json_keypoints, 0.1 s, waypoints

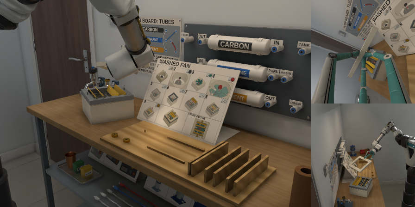R 409 -360 280, 86 46 -19, -19 -6 -98, 6, tips 0 -18 198, 6 2 196, -2 3 197. Base. Camera -600 -951 513, 86 39 -32, 41 -91 -1
{"arm": {"points": [305.1, -415.3, 303.1, 411.2, -358.7, 292.6, 406.3, -360.3, 266.9], "thumb": [0.0, -18.1, 197.9], "index": [6.1, 2.3, 196.0], "middle": [-2.1, 3.3, 196.5]}, "base": [0.0, 0.0, 0.000]}

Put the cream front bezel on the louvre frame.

{"arm": {"points": [374.8, -377.9, 226.8, 457.8, -290.7, 258.2, 456.7, -290.8, 192.3], "thumb": [0.0, 23.2, 178.9], "index": [-14.4, -26.1, 180.0], "middle": [19.5, -29.1, 177.1]}, "base": [0.2, 0.7, 0.000]}
